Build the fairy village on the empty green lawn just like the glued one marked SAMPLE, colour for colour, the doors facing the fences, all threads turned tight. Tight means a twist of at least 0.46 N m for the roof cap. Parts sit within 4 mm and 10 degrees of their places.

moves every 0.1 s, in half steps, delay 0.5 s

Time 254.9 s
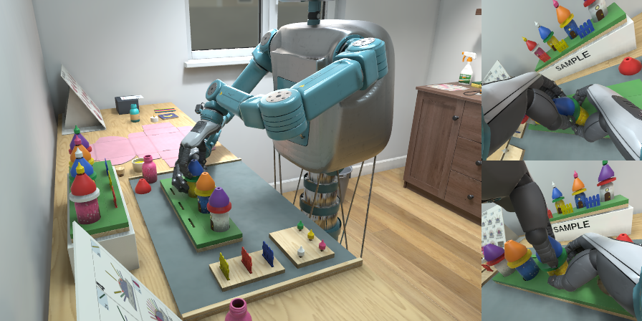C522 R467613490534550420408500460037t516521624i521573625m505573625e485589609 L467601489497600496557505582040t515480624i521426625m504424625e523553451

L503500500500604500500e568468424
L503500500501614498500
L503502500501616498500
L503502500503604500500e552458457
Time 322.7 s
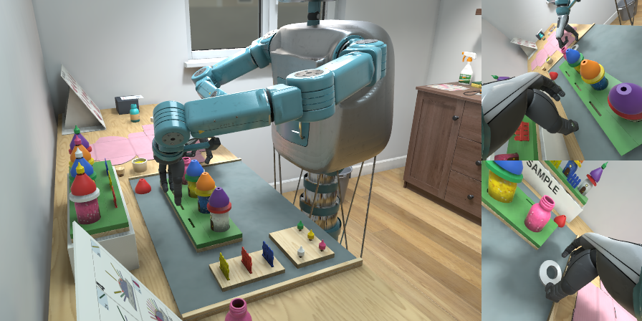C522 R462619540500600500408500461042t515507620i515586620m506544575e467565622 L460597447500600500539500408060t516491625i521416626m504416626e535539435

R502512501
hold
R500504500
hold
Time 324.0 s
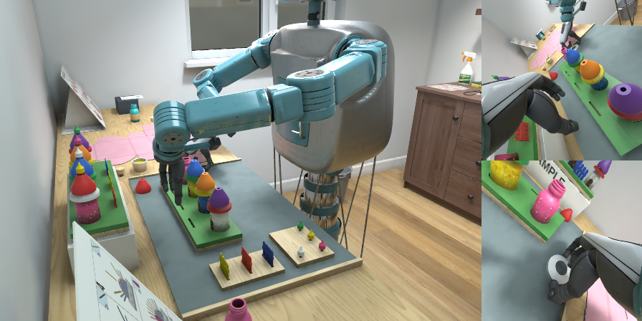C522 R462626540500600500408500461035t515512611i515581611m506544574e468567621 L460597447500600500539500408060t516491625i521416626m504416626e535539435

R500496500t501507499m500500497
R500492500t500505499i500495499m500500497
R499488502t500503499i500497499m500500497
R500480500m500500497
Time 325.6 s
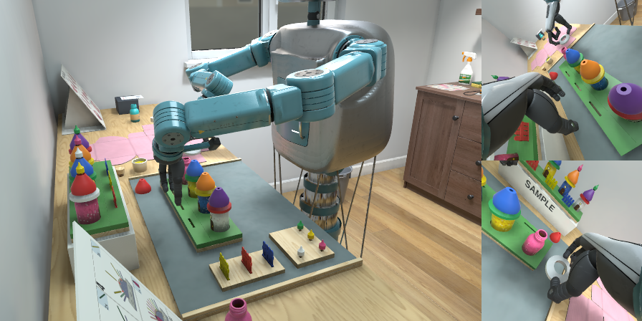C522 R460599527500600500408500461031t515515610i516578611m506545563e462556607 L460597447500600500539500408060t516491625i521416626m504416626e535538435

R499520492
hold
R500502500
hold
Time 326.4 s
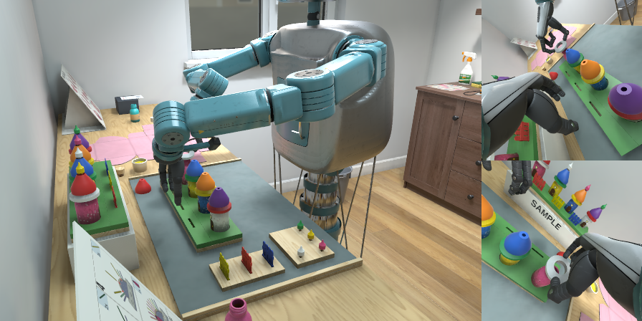C522 R458597510501600500408501461031t515515610i516578611m506545563e463556591 L460597447500600500539500408060t516491625i521416626m504416626e535539435

R496512505485500496500
R497512503488500495500
R500512500491500498500
R502510501496500499500
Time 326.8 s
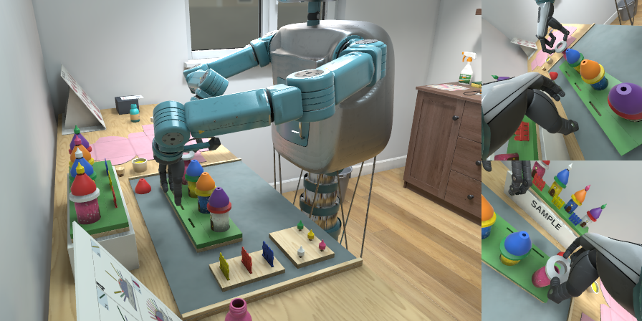C522 R458598510502600496408500460031t515515610i516578611m506545563e463557593 L460597447500600500539500408060t516491625i521416626m504416626e535539435

R502508501e499498504
R500500500
hold
hold
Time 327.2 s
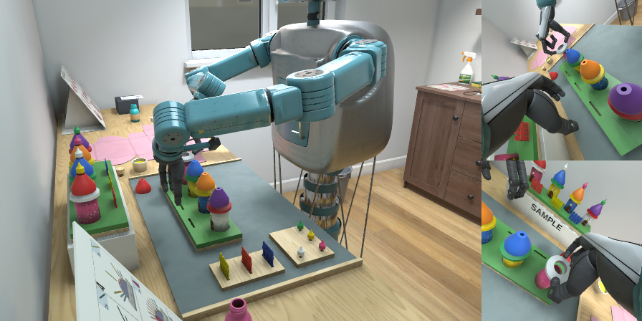C522 R458600510505599487408500461031t515515610i516578611m506545563e464560598 L460597447500600500539500408060t516491625i521416626m504416626e535539435

hold
hold
hold
R500500500502500501500
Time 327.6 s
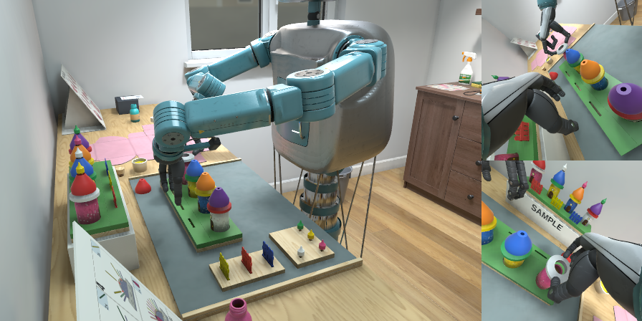C522 R458600510505599487408500460031t515515610i516578611m506545563e463559599 L460597447500600500539500408060t516491625i521416626m504416626e535539435

R500500500503500503500
R500500500503500503500
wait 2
R500502500502500501500
R500506500502500504500
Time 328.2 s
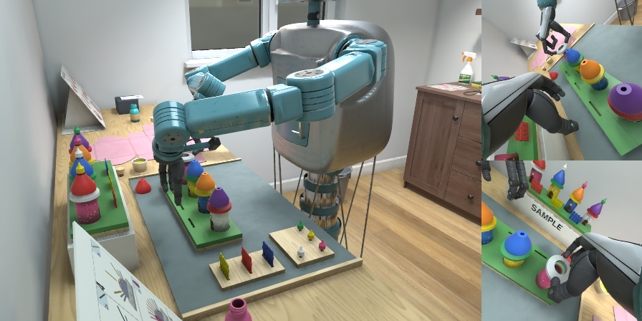C522 R458600511505599488408499460031t515515610i516578611m506545563e463559598 L460597447500600500539500408060t516491625i521416626m504416626e535539435

R500510500
R500500500500500500500
hold
hold
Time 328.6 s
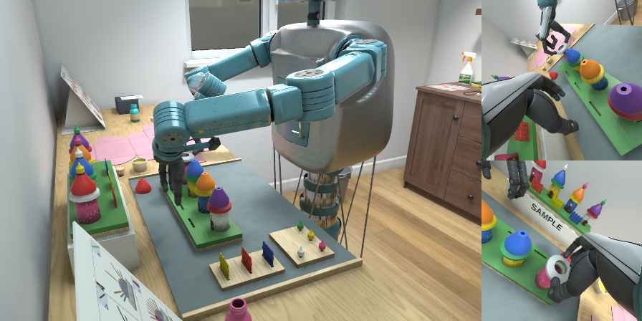C522 R458600511504599489408499460031t515515610i516578611m506545563e463559598 L460597447500600500539500408060t516491625i521416626m504416626e535539435

hold
hold
hold
hold
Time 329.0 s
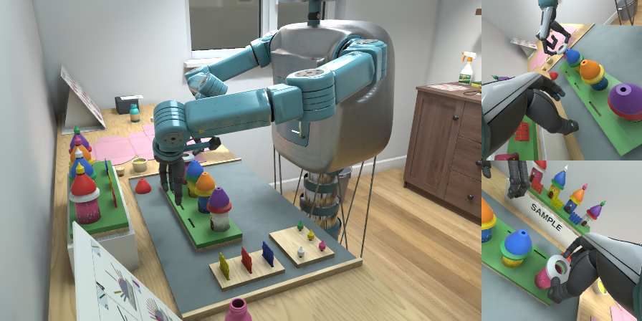C522 R458600510502599489408498460031t515515610i516578611m506545563e463559597 L460597447500600500539500408060t516491625i521416626m504416626e535539435

hold
R503498503500500494500
hold
R502500501498500496500
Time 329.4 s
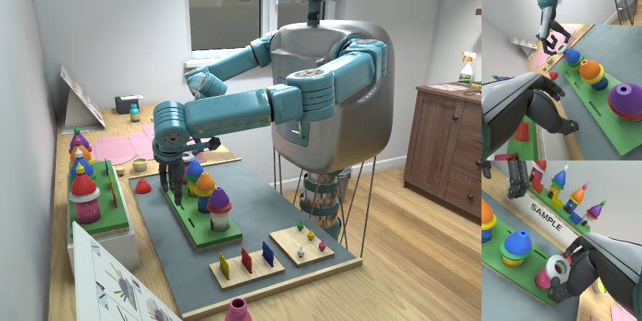C522 R458600510502599489408498460031t515515610i516578611m506545563e463559597 L460597447500600500539500408060t516491625i521416626m504416626e535539435

R501504498
R500504500
R500504500
R500506500
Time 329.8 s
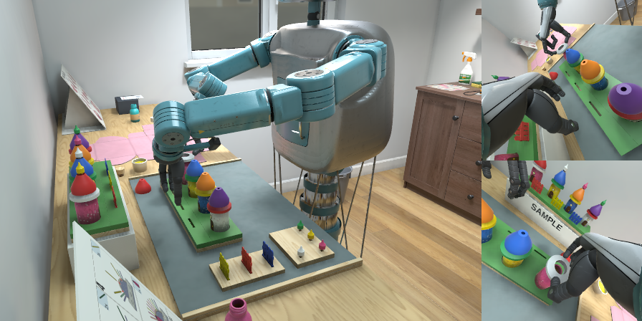C522 R459600511505599489408500460031t515515610i516578611m506545563e463559598 L460597447500600500539500408060t516491625i521416626m504416626e535539435

R500508500
R500510500
R500510500
R500510500
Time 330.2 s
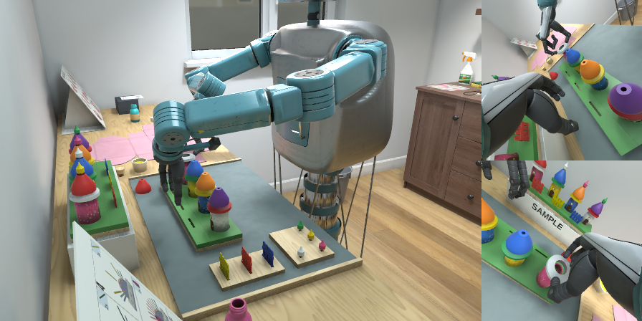C522 R459600511506599488408501460031t515515610i516578611m506545563e463559598 L460597447500600500539500408060t516491625i521416626m504416626e535539435

R500510500
R500510500
R500510500
R500510500
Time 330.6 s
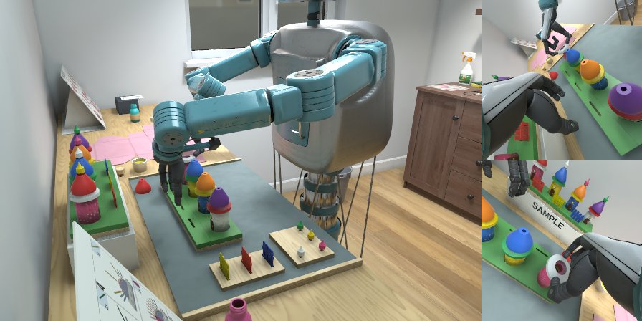C522 R459602511506599488408501460031t515515610i516578611m506545563e464560598 L460597447500600500539500408060t516491625i521416626m504416626e535539435

R500510500
R500510500
hold
R500500500
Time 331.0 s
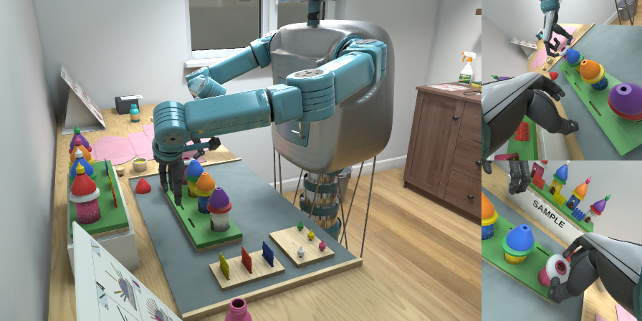C522 R459604511506599488408501460031t515515610i516578611m506545563e464561599 L460597447500600500539500408060t516491625i521416626m504416626e535539435

hold
hold
hold
hold
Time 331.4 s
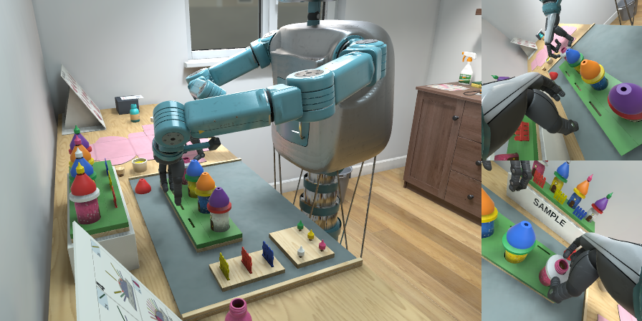C522 R459606511506599488408500460031t515515610i516578611m506545563e465562599 L460597447500600500539500408060t516491625i521416626m504416626e535539435

hold
Rt500505499 L497500503500498500500
Rt500502499i500497499 L485506527500490500500
R500498500t500500501i500500501 L470510554500482500500
Rt500499502i500501502 L458516577500474500500
Rt499498504i500502504 L449518591500466500500e480498517
Rt500495506i500505507m500499502 L446520598500464500500e471494525
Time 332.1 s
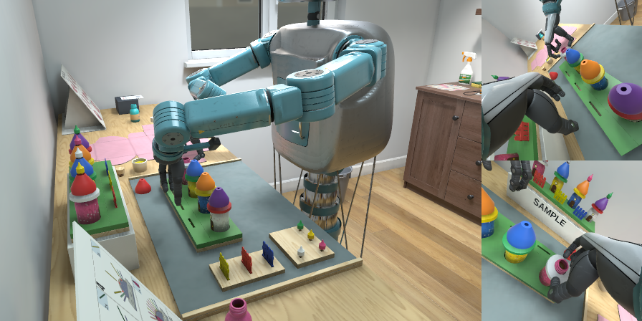C522 R459606511506599488408501460031t515515610i516578611m506545563e464562599 L460597447500600500539500408060t516491625i521416626m504416626e535539435

R500498500t500494508i500504507m500499504 L444520600500464503500e463492531
R500496500t501495506i500505506m500500506 L444520600500464503500
R500488500t500497503m500500506 L444518600502464501500
R500466500i500502501m500500506 L444518600502464501500
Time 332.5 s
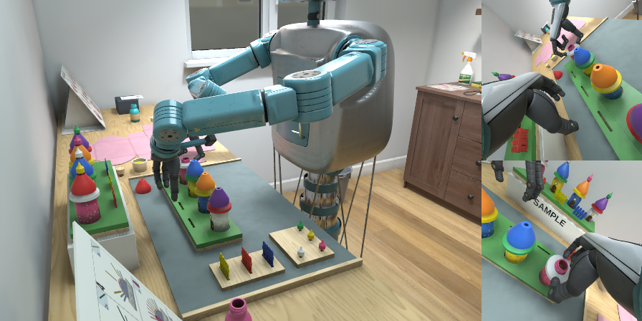C522 R459605511506599488408501460032t515514612i516579612m506545563e464562599 L453600459500600500552500415060t516491625i521416626m504416626e532539438

R496444507503500500500t500499500m500500505 L444520600499464502500e445482574
R485450537506500502500m500500503 L447520597499464502500e443480586
R470472572510500503500 L449516591499466502500e449488591
R464496592512500505500i500501500 L456514573500472503500e462496578
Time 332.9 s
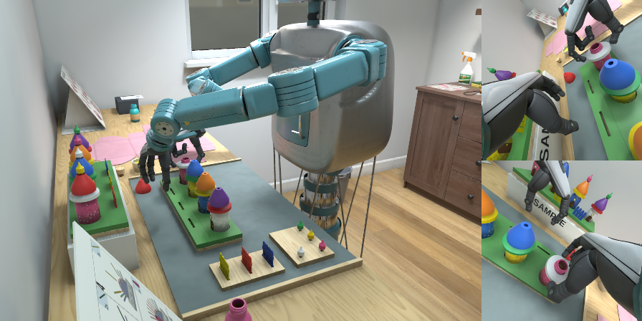C522 R459605511506599488408501460042t515508620i515586621m506544568e464562598 L442604479500600500573500431060t516491625i521416626m504416626e523538446

R462506591513500506500 L469510552500480503500e474500562
R471510575512500505500 L484504525
R479508553507500504500 L494500508
R489506528506500502500
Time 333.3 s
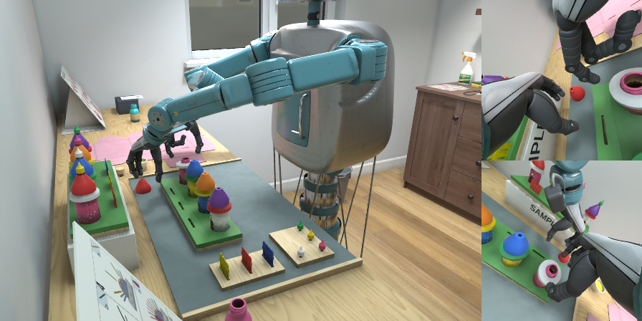C522 R457596516504600491408501460043t515507620i515587621m506544574e462556604 L431608499501600500588499452060t516491625i521416626m504416626e512535463

L500500500500500500500
L500500500
R500500500
hold
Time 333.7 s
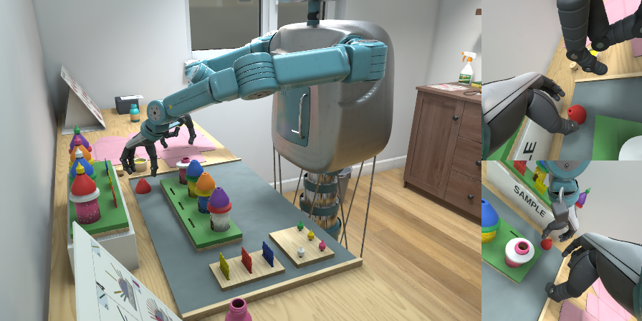C522 R450597533501600499408500460044t515507620i515587621m506544574e462554617 L426610508500600500593500462060t516491625i521416626m504416626e509535471

hold
hold
L500502500
hold
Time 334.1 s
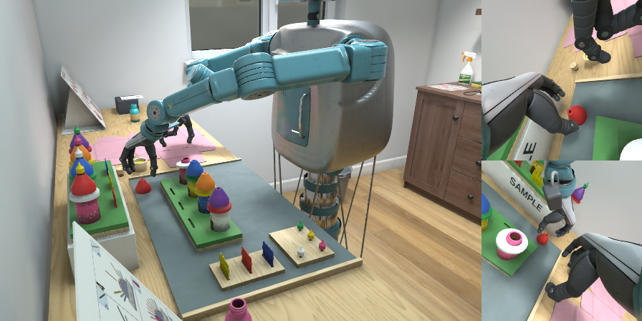C522 R449597535500600501408500460044t515507620i515587621m506544574e462554618 L425610508499600500593500462060t516491625i521416626m504416626e509535471

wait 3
Le504516493
Le506528490
Le508532488
Le508532491
hold
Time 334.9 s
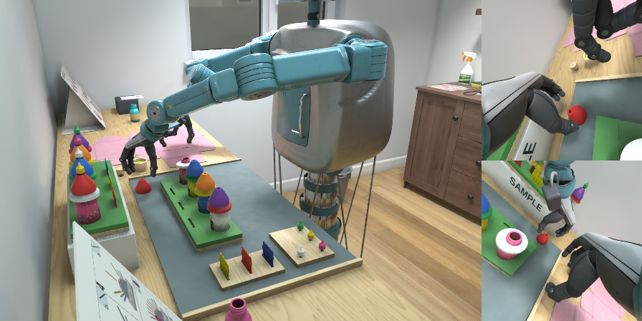C522 R449597535500600501408500460044t515507620i515587621m506544574e462554618 L425610508499600500593500462060t516491625i521416626m504416626e509536471

hold
hold
hold
Rt500497501i500503502m500500506
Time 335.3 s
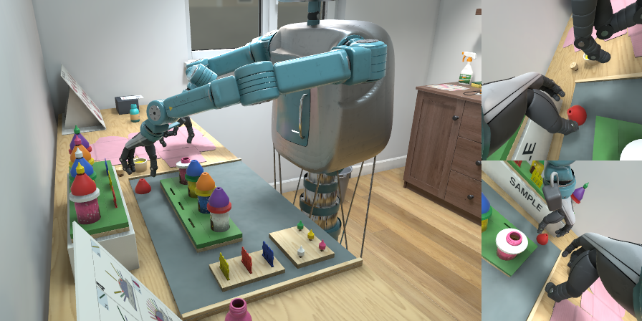C522 R449597535500600501408500460044t515507620i515587621m506544574e462554618 L425610508500600500593500462060t516491625i521416626m504416626e510542469

Rt500492503i502506504m499505524
Rt500487503i504514503m498530544
Rt499486502i505513501m496553542
Rt500490500i504507500m497549524
Rt500494499i502504499m501531507
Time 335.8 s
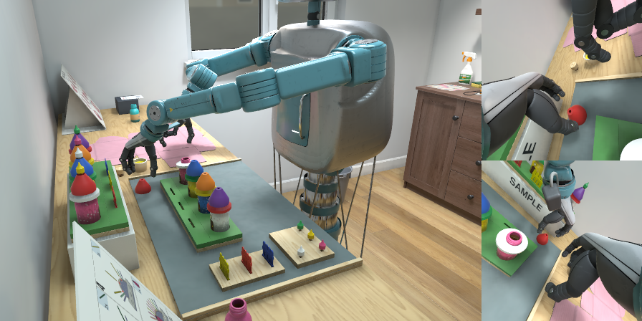C522 R449597535500600501408500460045t515506621i515589622m506543575e462554618 L425610508500600500593500462060t516491625i521416626m504416626e510543469

Rm502517500
Rt500499500i500502500
hold
hold
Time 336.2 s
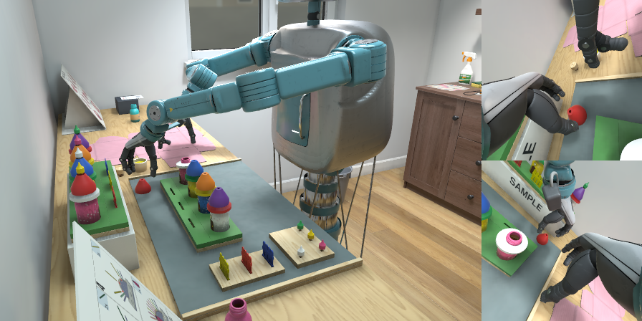C522 R449597535500600501408500460091t515490624i520604624m502590625e462554618 L425610508499600500593500462060t516491625i521416626m504416626e510543469

hold
R502506494481500492500t500503501i500493501m500496500 L500530497500498500500
R505512488462500483500t500508501i500488501m500491500 L500558497
R504520485444500476500t500512501i500486500m500487500e530528570 L500566500
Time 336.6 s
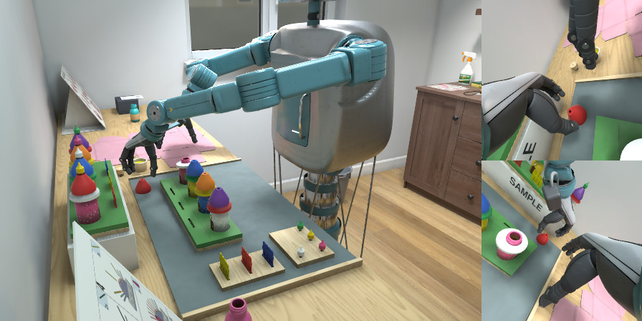C522 R449597535500600501408500460096t515487623i521606624m504606625e462554618 L425610508499600500593500462060t516491625i521416626m504416626e510543469

R506524481435500474500t500512500i500488500m500488500e539532578 L499554502
R508526478430500472500t500511500i500495500m500488500 L500532500
R509528477428500470500t500505500i500495500m500495500 L500512500
R508532475427500469500t500505500i500497500m500495500 Lt500499500
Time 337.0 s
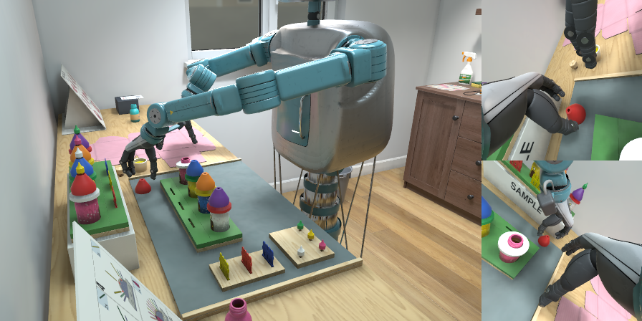C522 R450598534506599488408501460094t515491624i521598625m504602625e464557623 L426616508500600500593500463060t516491625i521416626m504416626e511546471

R509534471431500470500t500505500i500496500m500499500
R518540455452500480500t500502500i500499500m500498500 Lt499499500
R526544438475500489500t500502500i500498500 Lm500499500
R526540441491502495500t499500500i500501500
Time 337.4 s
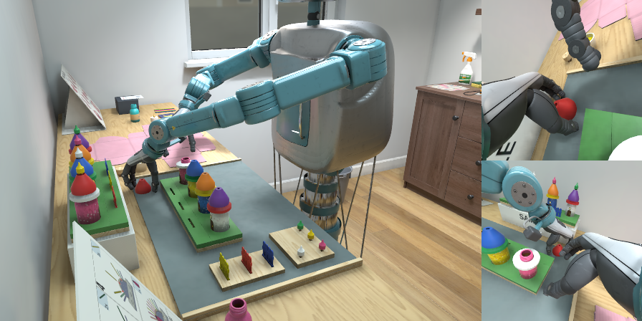C522 R452603527524580445408500460067t515505624i521587625m504588625e473564637 L425623508499600500593501463060t516491625i521416626m504416625e511551474

R518528457496502499500t499500500
R509516477t500499500
R502506491500500500500 Lt499498500
hold
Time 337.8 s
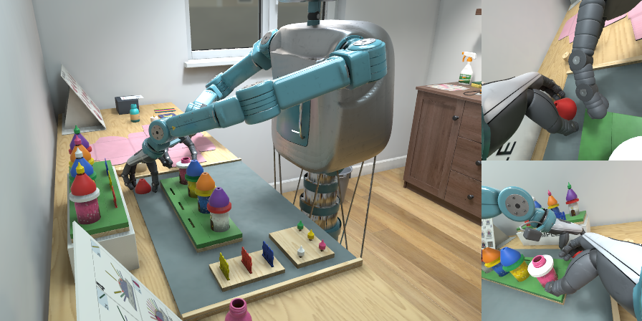C522 R456609517535551422408500460062t515508624i521584625m504586625e480577635 L425623508499600500593501463060t515492624i521416626m504416625e511551474

hold
hold
Rt500505500i500495500m500495500 Lt500494500i500505500m500505500
Lt500489500i500511500m500511500
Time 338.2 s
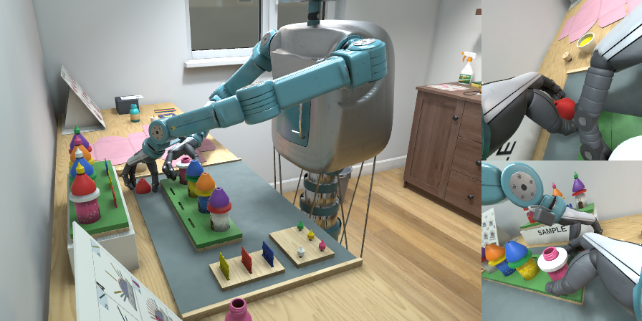C522 R458613512534550420408500460062t515508624i521585625m504586625e483582629 L425623508499600500593500463060t515491624i521416626m504416625e511551474

Rt500505500i500495500m500495500 Lt500488500i500512500m500512500
Rt500503500m500499500 Lt500488500i500505500m500505500
Rt501511499i500493499m500497499 Lt500499500i500502500
Rt500501500i500499500m500499500 Lt500489498i499508498m500504499
Ri500501500 Lt501476495i499516496m500508498
Lt502467491i499520494m500511497
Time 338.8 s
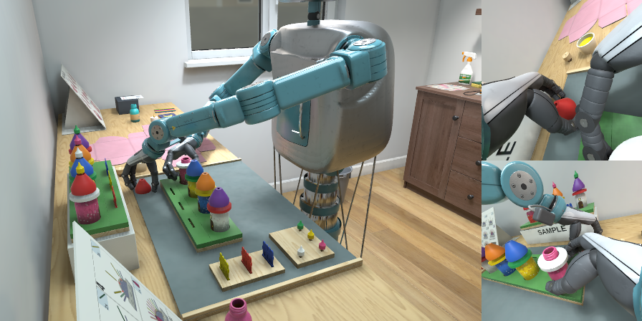C522 R458613512534550420408500460054t515512624i521581625m504581625e483582629 L425623508499600500593500463050t515488625i521422626m504423625e511551474

L500490500t502469492i500517495m500509497
L500462500500498500500t502469492i500518495m500511497
L500434497500486500500t502473494i499516496m501510497
L505416497500468500500t501481496i499511498m501508498
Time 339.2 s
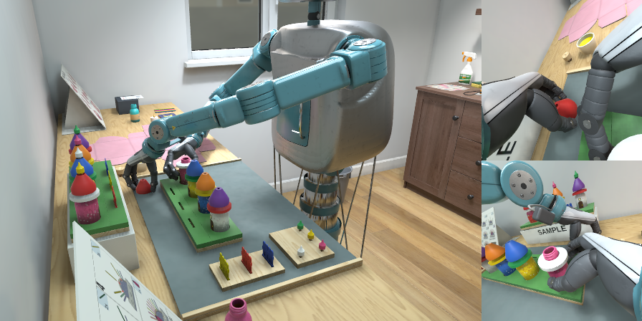C522 R458613512534550421408500460046t515517624i521577625m504579625e483582629 L425623508500600500593500463042t515485624i521428625m504427625e511551474

L511424493500448500500t501482497m501507498
L515446492500434500500
L518464491500424500500
L521470494500422500500
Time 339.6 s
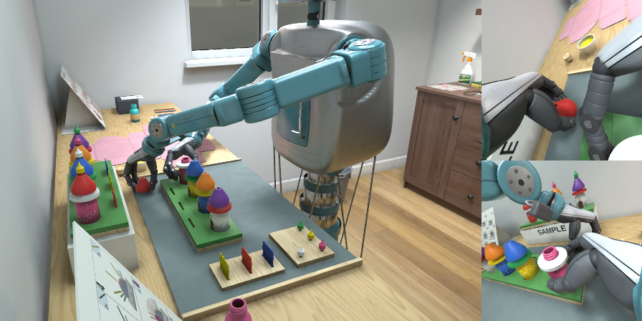C522 R458613512534550421408500460049t515515624i521579625m504580625e483582629 L425618508500600500593500464039t515483624i522429625m504428625e510546470

L528472498500422500500e489474528
L538472501500422500500e488476532
L549472507500422500500e488492532
L559474511500422500500e491518529
